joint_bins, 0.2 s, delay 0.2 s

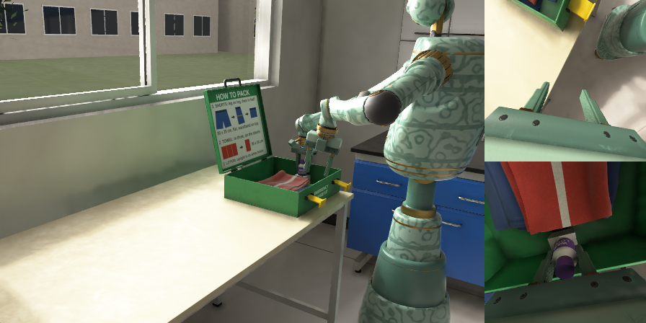R joints 51 25 -69 54 83 -84 -22, 507 -241 81, 0 0 -100, 96 -26 0, 39. L joints 51 68 -74 128 84 -92 -2, 347 291 241, 18 0 -98, -98 0 -18, 60. Torso joints 521. Base. Camera 68 1812 684, 33 -91 -27, -94 -34 3

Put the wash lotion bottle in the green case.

127 125 128 122 127 131 124 68 128 128 128 128 128 128 128 139 128 128 128 128
